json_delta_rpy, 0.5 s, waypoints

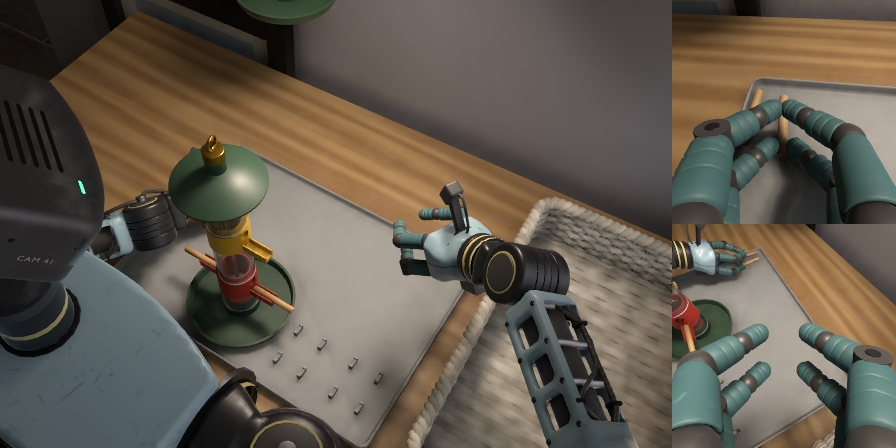R 462 -169 218, 36 70 -61, 89 -46 -1, 23, tips 18 -20 131, 19 20 131, -19 19 131, -19 -20 131. L 512 217 32, 89 9 -45, 10 -99 0, 0, tips 19 5 131, 19 -8 131, -19 -12 132, -19 10 131. Base. Camera -49 -355 970, 50 31 -81, 54 -84 1

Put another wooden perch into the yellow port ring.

{"right": {"position": {"x": 0.1, "y": -0.3, "z": -0.2}, "index": {"index_x": 0.0, "index_y": 0.5, "index_z": 0.0}, "middle": {"middle_x": 0.0, "middle_y": 0.4, "middle_z": 0.1}, "ring": {"ring_x": 0.0, "ring_y": -0.1, "ring_z": -0.1}}, "left": {"position": {"x": -6.9, "y": -2.1, "z": 33.7}, "rotation": {"roll": -2.9, "pitch": 0.0, "yaw": -11.3}, "thumb": {"thumb_x": 0.0, "thumb_y": -3.2, "thumb_z": -1.5}, "index": {"index_x": 0.0, "index_y": 4.7, "index_z": -1.6}, "middle": {"middle_x": 0.0, "middle_y": 7.6, "middle_z": -2.4}, "ring": {"ring_x": 0.0, "ring_y": -5.3, "ring_z": -1.6}}, "base": {"forward": 0.1, "left": 0.0, "turn_left": 0.0}}
